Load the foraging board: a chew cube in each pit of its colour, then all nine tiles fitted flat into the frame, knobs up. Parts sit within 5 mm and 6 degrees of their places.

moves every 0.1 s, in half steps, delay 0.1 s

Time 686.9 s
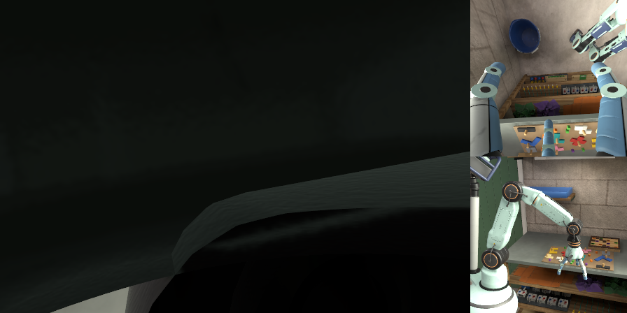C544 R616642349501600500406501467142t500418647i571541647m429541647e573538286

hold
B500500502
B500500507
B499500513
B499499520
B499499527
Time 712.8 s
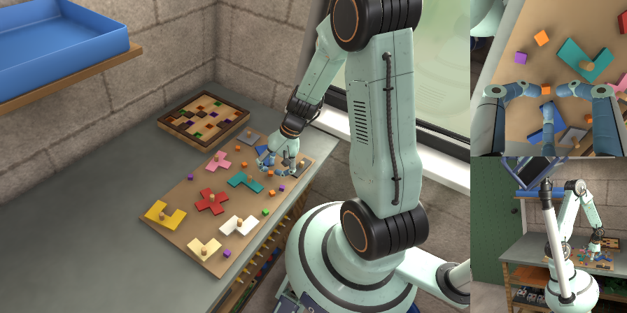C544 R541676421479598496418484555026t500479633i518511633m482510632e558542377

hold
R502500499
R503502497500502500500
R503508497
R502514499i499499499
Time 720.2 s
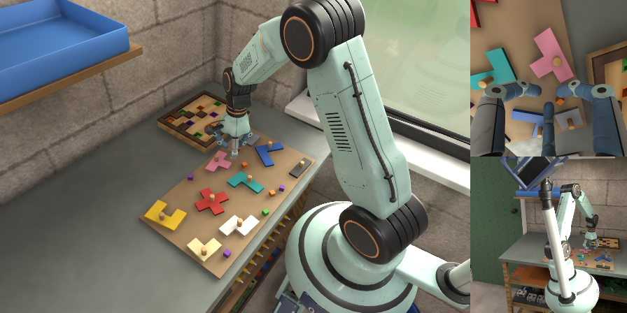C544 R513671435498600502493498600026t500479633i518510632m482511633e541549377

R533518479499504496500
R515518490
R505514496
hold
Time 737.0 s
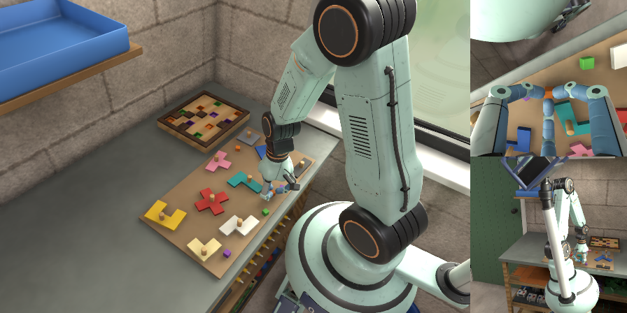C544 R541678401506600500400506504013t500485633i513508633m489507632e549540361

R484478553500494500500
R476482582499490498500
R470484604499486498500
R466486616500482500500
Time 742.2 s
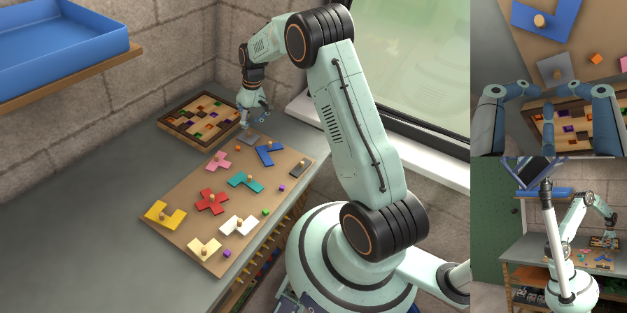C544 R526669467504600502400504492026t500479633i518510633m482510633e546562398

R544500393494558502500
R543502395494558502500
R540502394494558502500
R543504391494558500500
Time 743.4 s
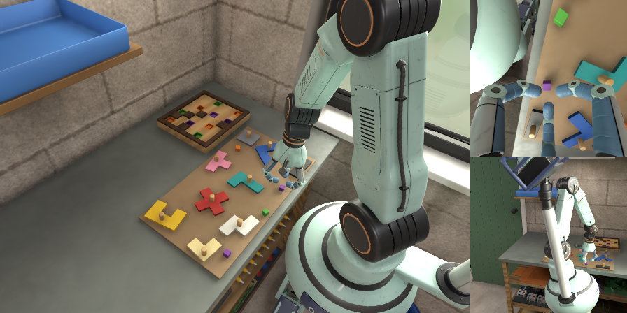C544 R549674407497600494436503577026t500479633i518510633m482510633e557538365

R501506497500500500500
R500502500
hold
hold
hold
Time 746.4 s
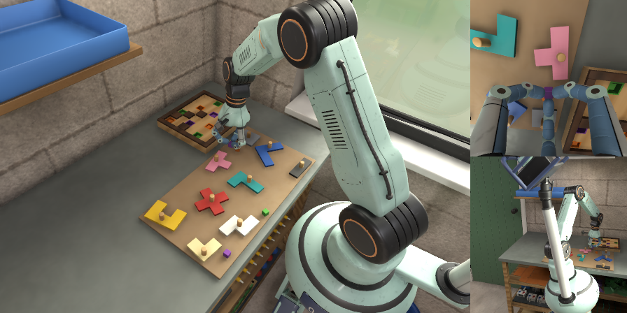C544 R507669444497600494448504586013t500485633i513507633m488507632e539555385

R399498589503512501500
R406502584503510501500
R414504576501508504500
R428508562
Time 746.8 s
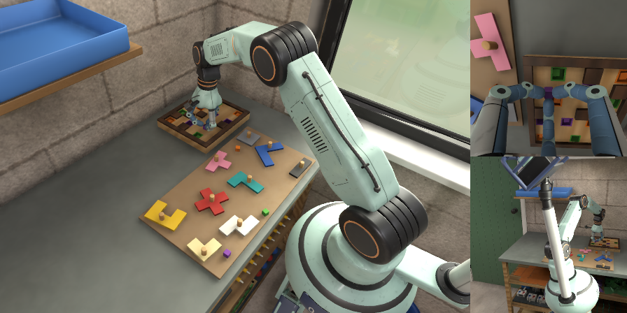C544 R486668463497600495456504590013t500485633i513507633m488507632e529574398

R444512550501502502500
R465516531
R484520515
R494514507
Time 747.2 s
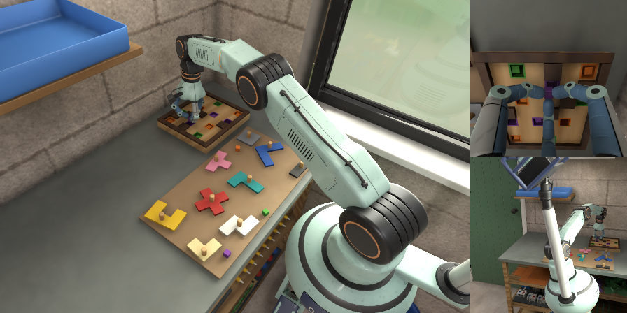C544 R474671474497600494458504591013t500485633i513507633m488507632e525594407

R499508503
hold
R500502500
hold
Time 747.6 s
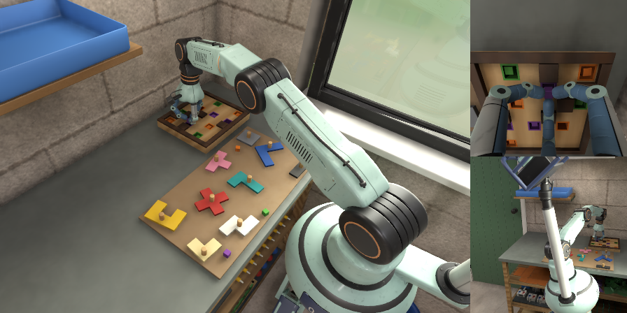C544 R473673475496600495458503591013t500485633i513507633m488507632e524596408

hold
hold
R501504502
R501510502500502500500
R500516500
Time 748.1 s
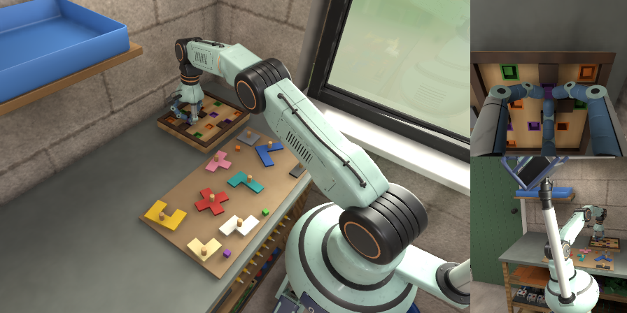C544 R473673475496600495458503591013t500485633i513507633m488507632e524596408

R500516500
hold
hold
hold
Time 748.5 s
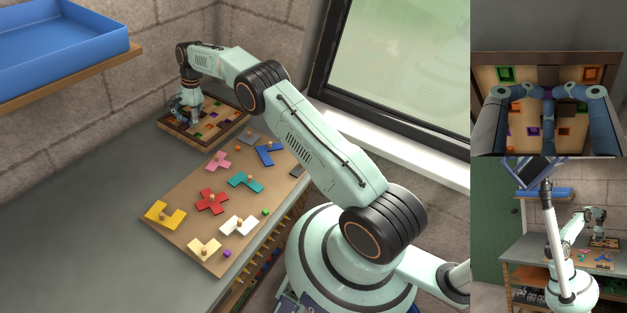C544 R473676475496600495459503591013t500485633i513507633m488507632e524597408

Rt500502499i498498498m501500499
Rt500501500i499500500m501500500
Rt500498500i502501500m498501500
Rt500496500i504502500m496502500
hold
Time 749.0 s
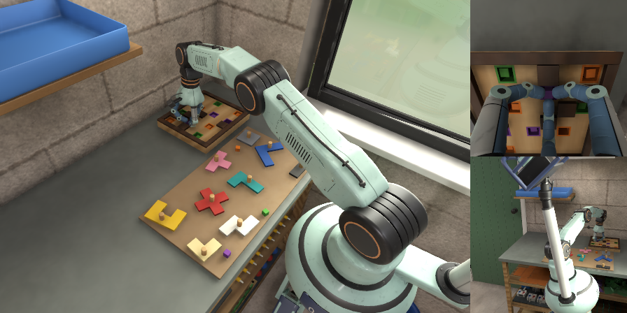C544 R473676475496600495459503591013t500485633i513508633m488507632e524597408

Ri502501500
hold
hold
R500494500
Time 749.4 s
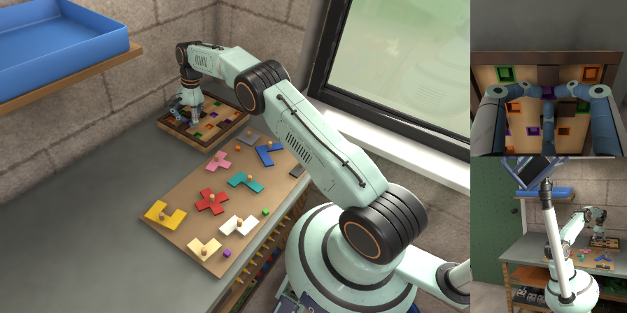C544 R473676475496600495459503591021t500481633i516509633m485509632e524597408

R501480497
R513474490503506501500t500498500i502501500m497502501
R533478481503514501500
R552484469504528500500t500498500m498501500
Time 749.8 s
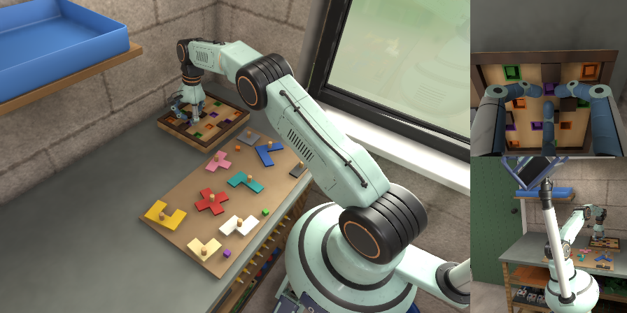C544 R475672474495600496462502592023t500480633i517510633m484510633e525593407

R564492460505542502500
R569496456506550504500
R571498455507554506500i500500499
R571500455507556506500
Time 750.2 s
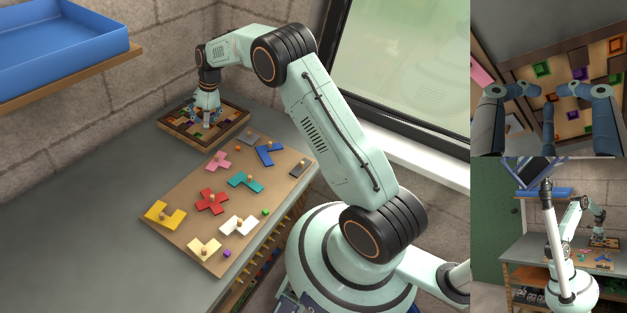C544 R488671465492600503493497600026t500479633i518510633m482510632e531572397

R569504456505556509500
R567506457505554509500
R569506458504552509500
R566506459503544507500
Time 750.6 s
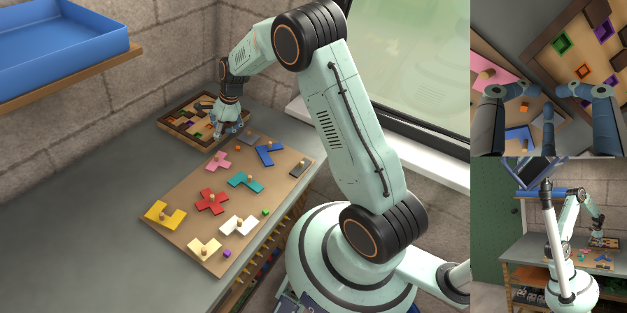C544 R503671456488598512534493594026t500479633i518510632m482510632e538558387

R560510462502534506500
R547514471501522504500
R530518482499510503500
R514516492
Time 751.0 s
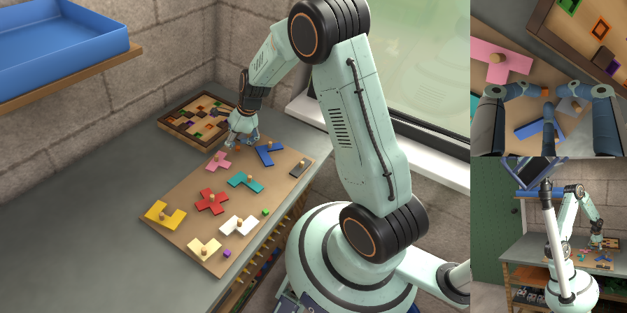C544 R515674449486598517555494583026t500479633i518510632m482510632e544551382

R504510499
R500504500
hold
hold
R499506498502500499500
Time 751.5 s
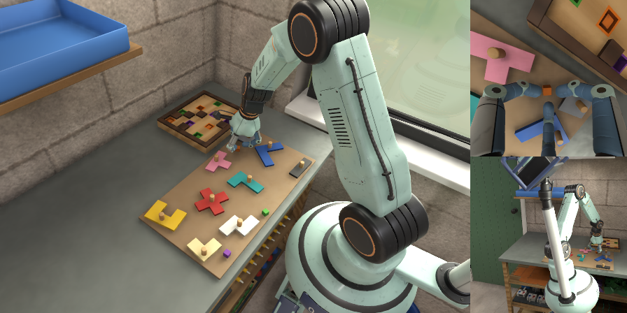C544 R516676448486598516555494583026t500479633i518510632m482510632e544551383

R499514498501500497500t500501500
R499518498t500503499i497498499m503498499
R500518500t500505500i496498500m504498500
R500512500t500505500
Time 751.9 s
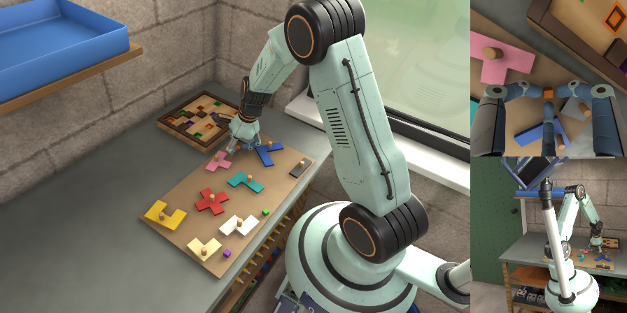C544 R516679448487598516555493583023t500481632i517510632m483509632e543552383

Ri496498501m504498501
Rt500504500i496498500m504498500
Rt500504500i500500501m504497500
Rt500500499i499499499m501499499
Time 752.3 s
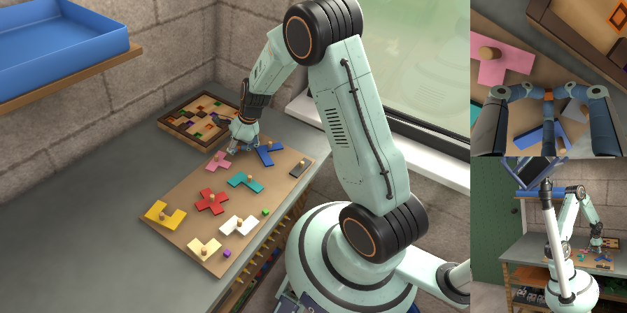C544 R515680448487598516555493583014t500485633i513508633m487507633e542553384

Rt500501498i496497497m503498497
hold
R500498500t500502499m503499499
R500488500i497498498m502500500
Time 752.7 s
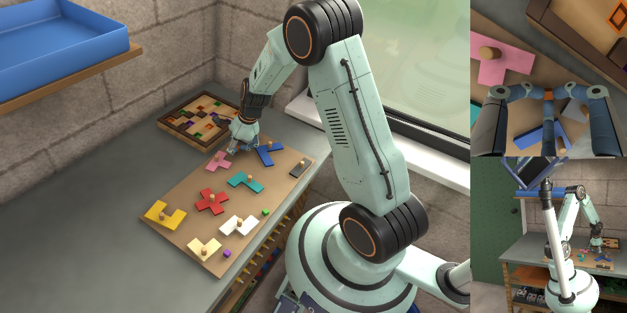C544 R516679448487598516555493583014t500484632i513508632m489506632e542553384

R496476506
R485472521500504500500i497497498
R472474539500510500500m501499499
R458472557500516500500
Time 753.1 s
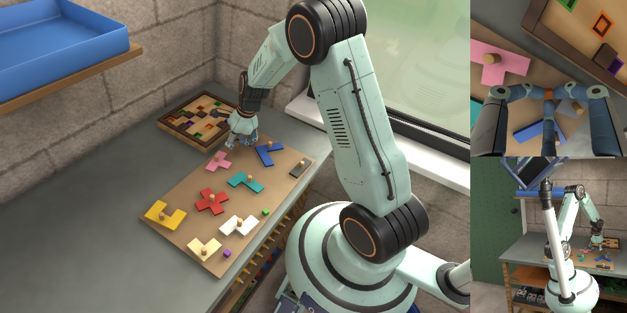C544 R512674452487598517558493581013t500485633i513508633m489507632e542552384

R448472572501522502500
R443482580501528502500
R438492589501532502500
R431498598500536500500t500503498
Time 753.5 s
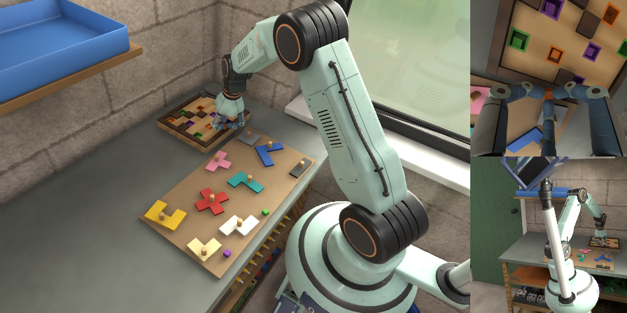C544 R502670467490598519571494570013t500485633i513508633m489507632e539558389

R428500601500540500500i496496497m502499499
R430500596503536501500
R437500587503528503500
R448502572503520503500
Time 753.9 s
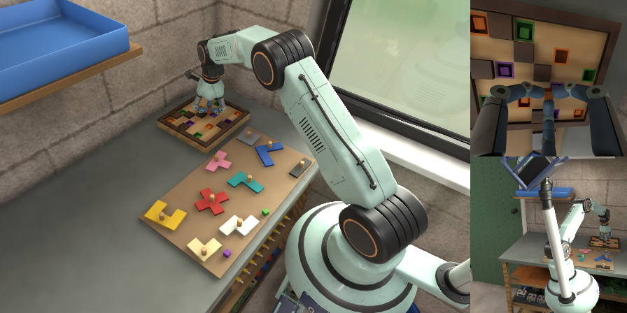C544 R488669488496598520587494549013t500485633i513508633m489507632e532577403

R460508556503514501500
R473512536
R486514518
R495510508501500502500m501499500
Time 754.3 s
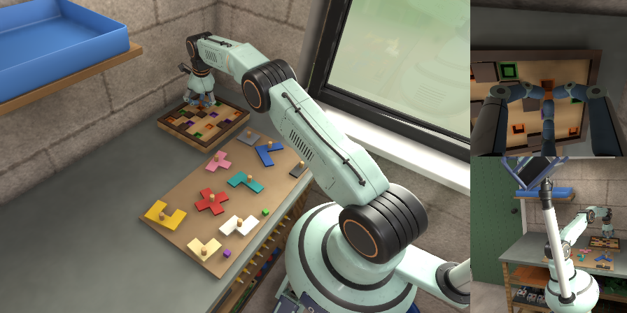C544 R481671499497598521591494541013t500485633i513508633m489507632e528598412

R497506503m500499500
R498504501
R500502500
hold
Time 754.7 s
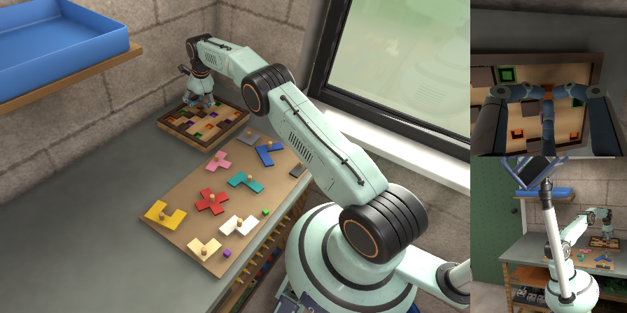C544 R480673499496598521591494541014t500485632i513507633m487506633e528602413

R500500500
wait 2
R501504502495500504500
R501510502492498507500
R503516501
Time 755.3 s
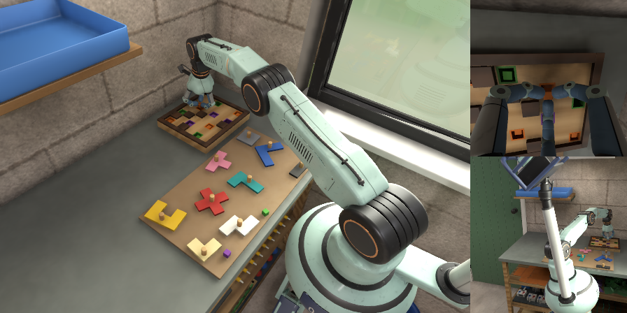C544 R480673499495598520591496541014t500485632i513507633m487506633e529602413

R502516499
hold
hold
hold
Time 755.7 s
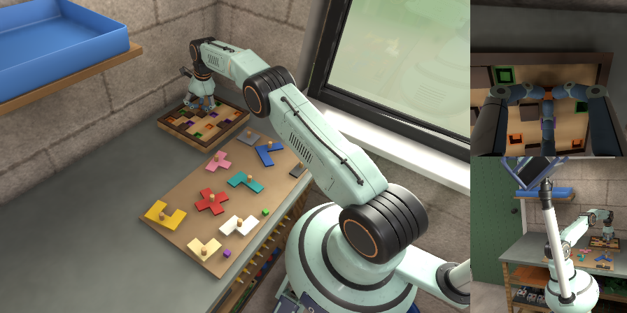C544 R480676499493598518591499542014t500485632i513507633m487506633e529604414

Rt500502499i497498498m502500499
Rt500501500i499499500m501500500
Rt500499500i501501500m499501500
Rt500496500i503502500m497502500
Rt500497500m496502500
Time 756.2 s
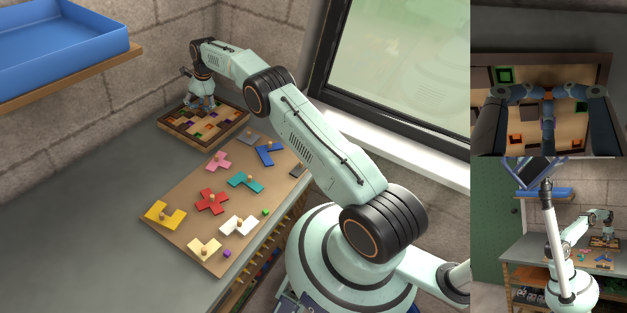C544 R480676499493598518591499542014t500485633i513507633m488507633e529604414

hold
R500498500t500499500
R501488497
R503478492t500497500i502502500m498502500
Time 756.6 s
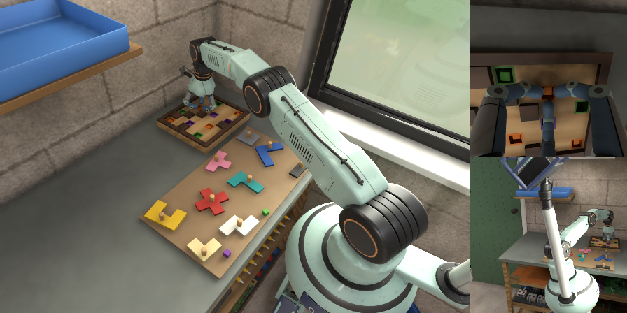C544 R480676499493598518591499542021t500482633i516509633m484509633e529604414

R513478473497502499500
R525482449
R540486420497504497500
R549488399493506494500
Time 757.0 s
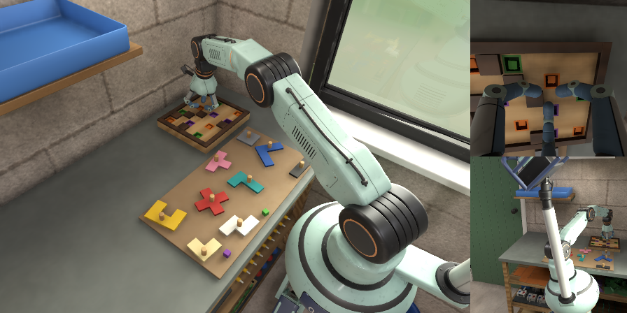C544 R483672494493598517591499541025t500479633i518510633m482510633e530591410

R555492388491508493500
R558496383490510491500
R557496381490510491500
R557498381490510491500
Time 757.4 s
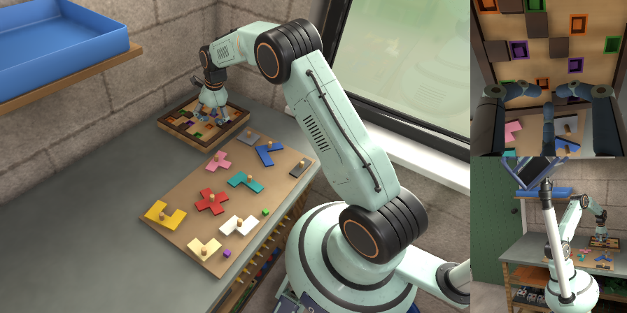C544 R495670470498599513593497536026t500479633i518511633m482510633e533567395

R559500381489510489500
R559500381489510487500
R557502381489512487500
R556502384489512489500
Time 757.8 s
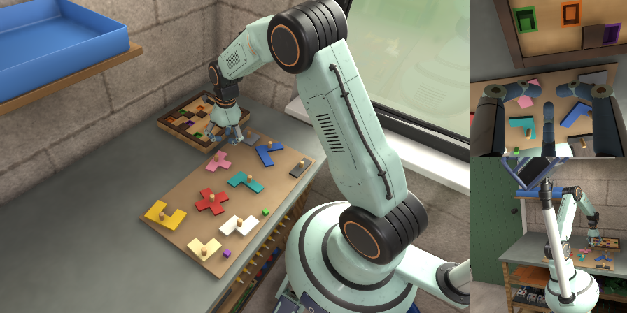C544 R507669444505600507595493530026t500479633i518511633m482510633e536554380

R557504381489510489500
R557504381491510488500
R558506383491510488500
R556506386492510490500
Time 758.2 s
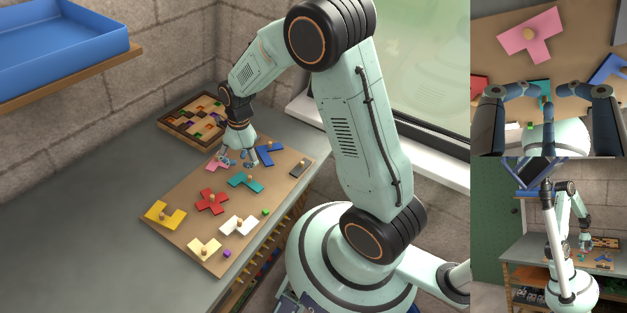C544 R519670418513599500597488522026t500479633i518511633m482510633e541545366

R552508392493508492500
R547510400493506492500
R539512418
R531512436497504497500
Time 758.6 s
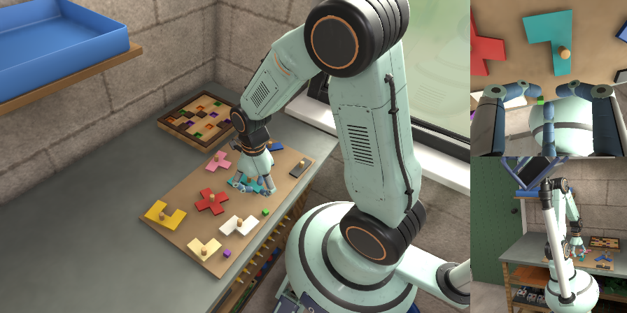C544 R531672394518598495597483518026t500479633i518511633m482510633e545540354

R519514460
R510516481
R504514494
R501508497
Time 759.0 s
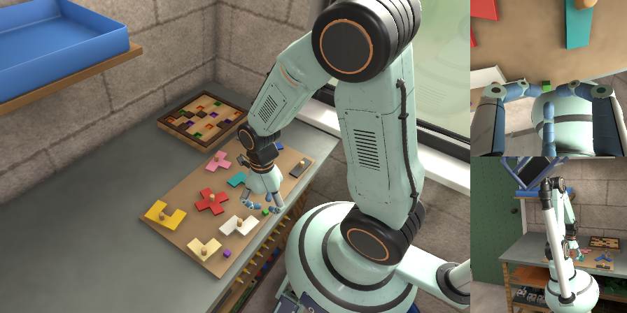C544 R535675384519598494597482516026t500479633i518511633m482510633e546539350

hold
hold
hold
R497502499
R496504500498498501500
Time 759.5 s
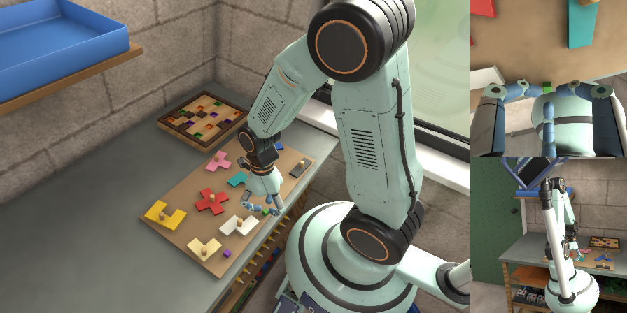C544 R535676384519598493597482516026t500479633i518511633m482510633e545540351

R496510500
R498514501t500501500i499499500m501499500
R500514500t500504499i496498498m504498498
R500512500t500506500i496497500m504497500
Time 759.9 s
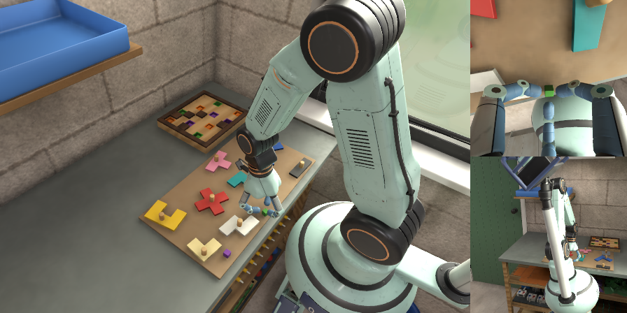C544 R535679384519598493597482517025t500479633i518510633m482510633e543541352

Ri496497500m504497500
R500502500t500504501i496498501m504498501
Rt500504500i496498500m504498500
Rt500504500i499500500m500501500
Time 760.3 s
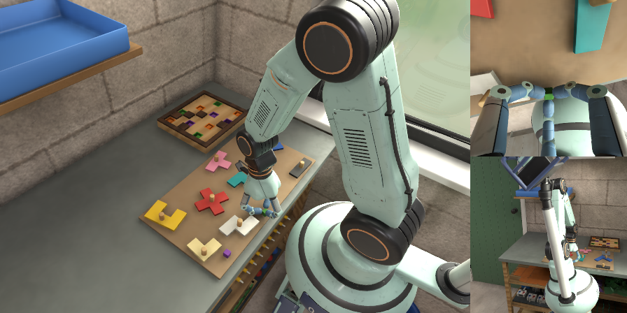C544 R535680384519598493597483517015t500485633i514507633m486508633e542541353

Rt500500499i497499498m503499498
R500500500t500501498i495498497m505497497
R501490502i496497497
R498476507i497498498
